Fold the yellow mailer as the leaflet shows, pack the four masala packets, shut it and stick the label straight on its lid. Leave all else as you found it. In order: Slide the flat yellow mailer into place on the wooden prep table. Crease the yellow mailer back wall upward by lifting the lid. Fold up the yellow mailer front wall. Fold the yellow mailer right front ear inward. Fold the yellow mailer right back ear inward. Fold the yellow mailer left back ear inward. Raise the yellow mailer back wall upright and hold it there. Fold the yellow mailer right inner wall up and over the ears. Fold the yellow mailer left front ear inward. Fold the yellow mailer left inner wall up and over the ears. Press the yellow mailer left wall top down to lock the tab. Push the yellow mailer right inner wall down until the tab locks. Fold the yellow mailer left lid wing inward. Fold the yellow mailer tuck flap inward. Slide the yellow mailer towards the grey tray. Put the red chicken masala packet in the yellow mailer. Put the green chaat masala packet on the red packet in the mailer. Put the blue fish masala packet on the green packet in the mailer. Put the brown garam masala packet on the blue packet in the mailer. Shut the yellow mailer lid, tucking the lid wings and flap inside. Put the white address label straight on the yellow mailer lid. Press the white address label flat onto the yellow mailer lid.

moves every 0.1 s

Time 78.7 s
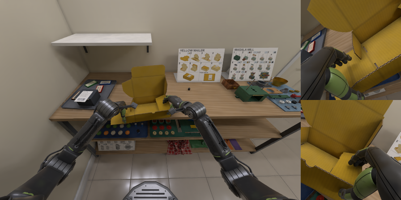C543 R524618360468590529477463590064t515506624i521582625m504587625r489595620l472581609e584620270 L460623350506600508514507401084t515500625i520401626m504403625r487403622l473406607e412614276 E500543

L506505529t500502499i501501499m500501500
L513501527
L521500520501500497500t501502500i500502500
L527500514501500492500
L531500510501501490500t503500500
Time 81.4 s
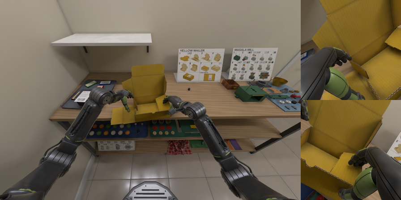C543 R524618360468590529477463590064t516506624i521582625m504587625r489595620l472581609e584620270 L465609361532594514489518402091t514507624i521402626m503399625r487401622l472401605e410610279 E500543

L463493481518526500500
L463499479519526500500
L465502479519525500500e465492455
L466504481520524500500e476494460
L471509485519522497500e493505469
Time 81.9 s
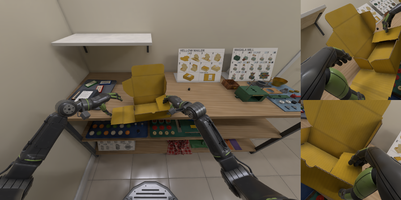C543 R525618360468590529477463590064t516506624i521582625m504587625r489595620l472581609e584620270 L446608351541586529448548430088t515505624i521402626m504401625r487401622l472401605e389606256 E500543

L475515489518521494500e511518481
L482526493516518492500e523526491
L490536496513515491500
L503542499508510494500
L515541502
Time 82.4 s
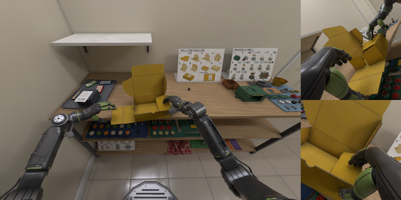C543 R525618360468590529477463590064t516506624i521582625m504587625r489595620l472581609e584620270 L438622347561571536440571463088t515505624i521402626m504401625r487401622l472401605e399616251 E500543

L524528505
L527512506
L520501505
L510499502500500500500
Lt501495502
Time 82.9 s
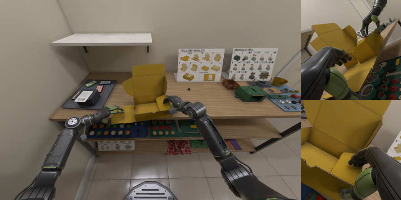C543 R525618360469590529478463590064t515506624i521582625m504587625r489595620l472581609e584620270 L447629349560571536439570463092t515508623i521402626m504401625r487401622l472401605e405620252 E500543

Lt501495502
L502499501t501494502
L502490501t501493502
L503479502t501492502
L506469503t501493501
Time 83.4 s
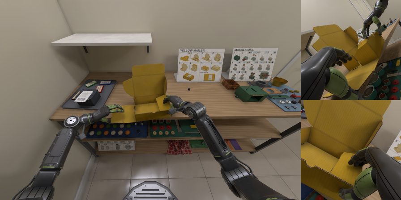C543 R525618360469591529478464590064t515506624i521582625m504587625r489595620l472581609e584620270 L447625349560571536439570463089t515506625i521402626m504401625r487401622l472401605e404619252 E500543

L510464503t501494501
L514461504501501497500
L517460506503502495500t500498500e499494514
L522463507504504494500t499498500
L526466508503505494500t499499500
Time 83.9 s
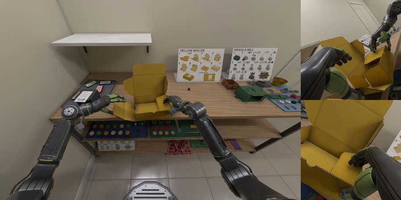C543 R525618360469591529478464590064t515506624i521582625m504587625r488595620l472581609e584620270 L455605351566566537442575468086t516502625i521402626m504401625r487401622l472401605e402616259 E500543

L531470509502505495500t498499500
L532474509502505496500t498500500
L509493503501502498500
L477517494499497502500
L458531489498495504500t499499500
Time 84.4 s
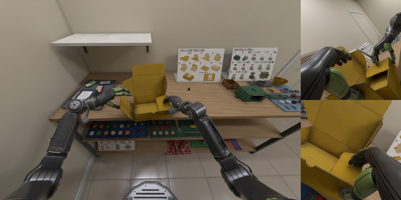C543 R524618360468590529478463590064t515506624i521582625m504587625r489595620l472581609e583620270 L463597353571562534444578472087t515504625i521402626m504401625r487401622l472401605e404616263 E500543

L456535488498496504500
L456534488498498503500
L454531486t501501500
L451526482499500502500t501502500
L448521480
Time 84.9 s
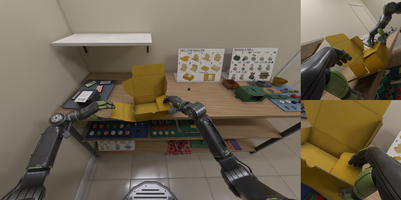C543 R525618360469590529478463590064t515506624i521582625m504587625r489595620l472581609e584620270 L435616344565567536442575467087t515504625i521402626m504401625r487401622l472401605e398616250 E500543

L464512486
L487504495
hold
hold
L501500501500500500500
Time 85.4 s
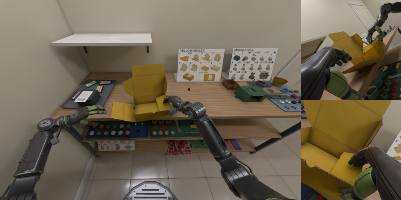C543 R525618360469590529478463590064t515506624i521582625m504587625r489595620l472581609e584620270 L426619340565567536441574467088t515505625i521402626m504401625r487401622l472401605e396615247 E500543

Lt500497500i500503500m500504501r500503500l500503501
L500508500t500496500i500504500m500506501r500504500l500504502
L500519499t500496500i500504500r500504500l500502501e502502499
L503526499500501500500t500496500i500504500m500505500r500504500l500504502e504504499
L509525501t500496500i500504500r500504500l500503501
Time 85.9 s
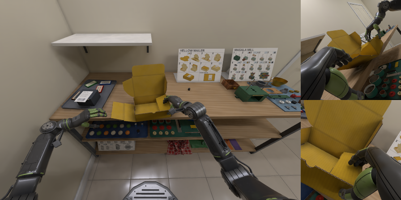C543 R525618360469590529478464590064t515506624i521582625m504587625r489595620l472581609e584620270 L425625340565567536442574468079t515501625i521406626m504407626r488405622l472404607e397616247 E500543

L521516507500501499500t500499500i500499500m500500499l500503501
L532504513501503498500t500488500i500505500m500503499
L535490515502504498500t500498500i500501500m500501500
L531477514501503497500t501488500i500507500m500504500
L529470513501503497500t500505500i500499500m500499501
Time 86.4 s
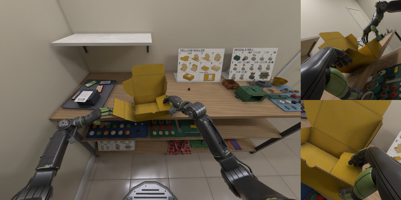C543 R525618360469590529478464590064t515505624i521582625m504587625r489595620l472581609e584620270 L440626345570563534443577472066t515492625i521411626m504411625r488409622l473411609e404619253 E500543

L528470513501504498500
L530473514501505498500m499497500
L532477516501506498500t500503499
L534482518501507498500
L534487518500507499500
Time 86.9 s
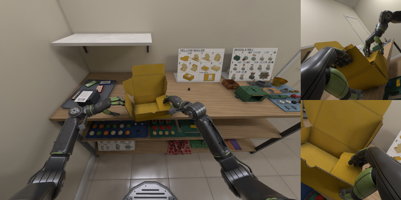C543 R525618360469591529478464590064t515505624i521582625m504587625r489595620l472581609e584620270 L455613352575560528444580478071t515497625i521411626m504409625r488409622l473411609e409618266 E500543

L534492517500509500500i500498499
L533497515500511502500
L533503513498509508500i500497499m501501500
L533509511497505515500
L527515507496503522500
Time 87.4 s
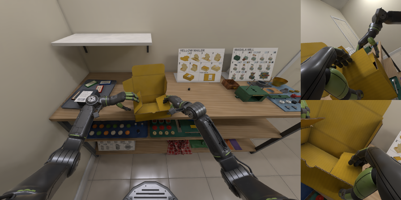C543 R525618360469590529478463590064t515505624i521582625m504587625r489595620l472581609e584620270 L474612360571569514433573487072t515497624i521409625m504411625r488409622l473411609e417612281 E500543

L519517504495501527500i500501500m500498500e494482516
L510512502497499520500
Li500501501m500498501
hold
hold
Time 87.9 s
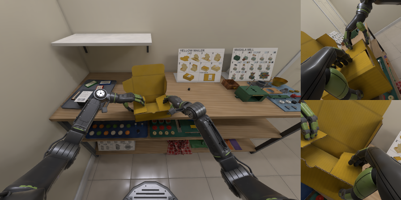C543 R525618360469590529478463590064t515505624i521582625m504587625r489595620l472581609e584620270 L478618361551586510416552484073t515497624i521409625m504408625r488409622l473410609e415607286 E500543

Lm499501500
L501501501499500501500t500492500i500506500m500507500r500507500l500506500
L502503501499501505500t500487500i500511500m500512500r500511500l500511500
L503506500498500510500t500487500i500511500r500511500
L504508501497500519500t500501500m500499499r500512500l499509500
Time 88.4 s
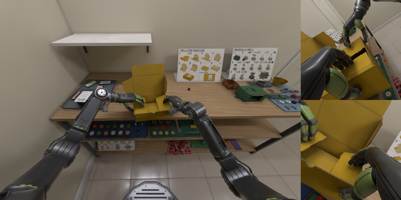C543 R525618360469590529478463590064t515505624i521582625m504587625r489595620l472581609e584620270 L478619361544589508412545483058t515490624i521418626m504416626r488419622l473421609e415606287 E500543

L506511501495500525500t501493500i500499500m500498499r500500499l499496500
L505514501495500525500t501491500i500501500m500502500r500498500l500496500
L502515501496500521500i500501500m500504500r500499500l500497500
L500515500497500516500t500494500i500504500m500504500r500501500l500502500
L500513500498500511500t500495500i500506500m500503500l500504500
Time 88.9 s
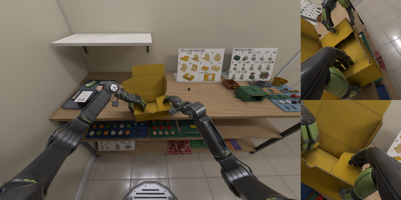C543 R525618360469590529478463590064t515505624i521582625m504587625r489595620l472581609e584620270 L477626361506600501402506481049t515483624i521420626m504418625r488421622l472420609e417598295 E500543

L499511500499500506500m500504500r500501500l500504500
L499508500500500503500t500495499i500505499l500503500
Lt500494499i500505499m500504500l500503500
Lt500494499r500501500l500503500
Lt500493499i500504500m500503500
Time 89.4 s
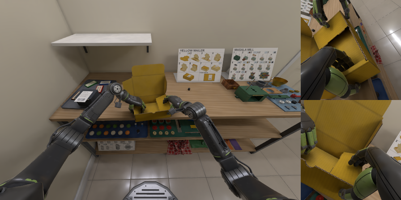C543 R525618360469590529478463590064t515505624i521582625m504587625r489595620l472581609e584620270 L477630360500600500402500481040t515480624i521426625m504423625r488422622l472425609e418597296 E500543

Lt500492499i500505500m500503500r500501500l500502500
Lt500490498i500506499m500503499r500502500
Lt500489498i500506499m500503499l500502500
L500501500t500487498i500506499m500503499r500502500
L498501500t500487498i499506499r500502500
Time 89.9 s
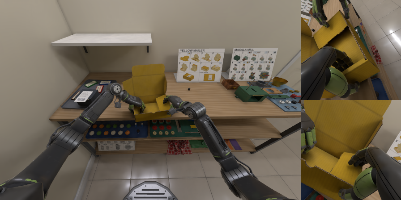C543 R525618360469590529478463590064t515505624i521582625m504587625r489595620l472581609e584620270 L476630360500600500402500481034t515477624i521429625m504427624r488424622l472428609e418598296 E500543

L497500500500500499500t501486498i499507499m500503500r500502500l501502500
L496500499500500497500t501486497i500508499m500503500r500502500
L495499499501500495500t501487497i500509499m500504500r500502500l500503500
L495498499501501494500t501486496i500511497m500505499r500503500l500503500
L494497500501500494500t501487496i499514496m500507498l500503500
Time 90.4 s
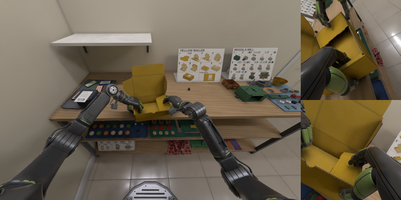C543 R525618360468590529478463590064t515505624i521582625m504587625r489595620l472581609e584620270 L474630360506600501402506482023t515468623i521431625m504430625r488428622l472431609e415599293 E500543

L495498500501500493500t501487496i500515496m500507498r500503499
L495498500501500494500t501487496m500508498r500503499
Lt501486496i500517496m500509498l500502500
Lt501485495i499517495m500509497
Lt501485495i499517495m500508497r500502500
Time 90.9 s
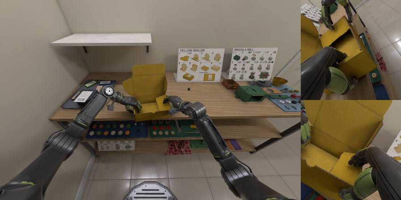C543 R525618360468590529478463590064t515505624i521582625m504587625r489595620l472581609e583620270 L473629359514599502403514482016t515465622i522434625m504433625r488431621l473433609e413600291 E500543

L499499500t501484495m500508498l500502499
Lt502484495i499516495m500507498
Lt502482494i499516495m500507498r500502500l500502500
Lt502481492i499516494m501507497r500502500l500501500
Lt502481492i499515495m501507498r500502500
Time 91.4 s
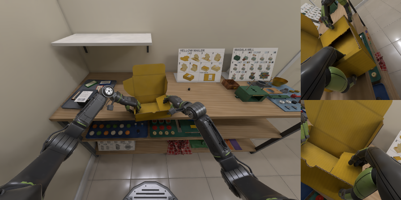C543 R525618360469590529478464590064t515505624i521582625m504587625r488595620l472581609e584620270 L472629359513599502403513481005t515460622i521441624m504440623r488434621l472436609e413600291 E500543

Lt502480491i499515494r500502500l500501500
L501499500500500498500t502479491m500506498r500502500
L499498500501500493500t503476489i500516493m500507497r500502500
L498498500502500490500t503475489i500517493m500508497r500503500l500501500
L499498500501500493500t503474487i500518492l500502500
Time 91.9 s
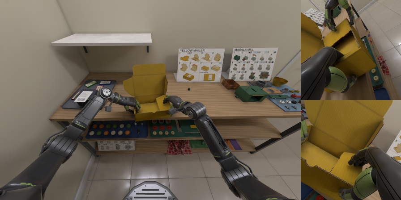C543 R525618360469590529478463590064t515505624i521582625m504587625r488595620l472581609e584620270 L472629359521598504404522482004t515460622i520442624m504441624r488437621l472436609e412602289 E500543

Lt503473487i500519492m500509496r500503499
hold
Lt504471485i498519491r500503499
hold
Lt503470484i497520491m500509496l500503500
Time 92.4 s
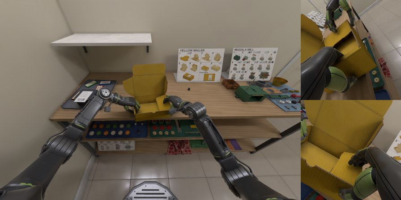C543 R525618360469590529478463590064t515505624i521582625m504587625r488595620l472581609e584620270 L472629359522597503404523483004t515460622i519442624m504441624r488440620l472437609e413602289 E500543

hold
hold
L503506500499499507500
L505512500498499514500
L505509500498500511500
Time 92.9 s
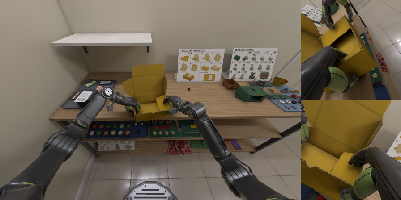C543 R525618360469591529478464590064t515505624i521582625m504587625r489595620l472581609e584620270 L473630360515599503403516482003t517461623i529444624m504442624r488441620l473439609e414601291 E500543

Lt501468483i491518490l499502500
hold
hold
L501500501500500500500t502467482i490518491r500501500l500502499
Li490519491l501503499
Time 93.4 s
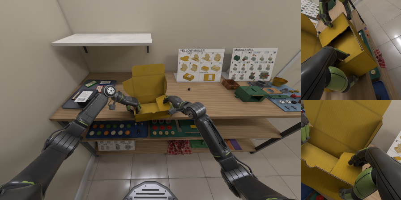C543 R525618360469590529478463590064t515505624i521582625m504587625r489595620l472581609e584620270 L473630360509600502402509480003t517462623i529444624m504443623r488441620l472441609e414600292 E500543

hold
Lt502467483i492520490m501507496r500502500l502502500
L501500500
Lt502468483i495520490r501503499
L501500501t504468483i499518491r501504499
Li500517492
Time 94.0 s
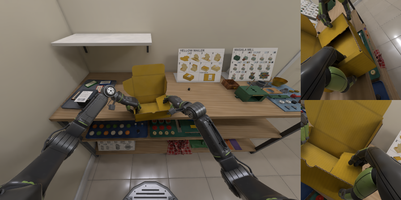C543 R525618360469590529478463590064t515506624i521582625m504587625r489595620l472581609e584620270 L473630360509600502402509481003t514461623i519443624m504442623r488441620l473441609e414600292 E500543

hold
L501500500500500500500
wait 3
Lt503480492i501510496m500505498r500503499l501502499
Lt500496499i500502500m500501500r500501500l500501500
Lt500502500i500498500m500498500r500498500l500498500
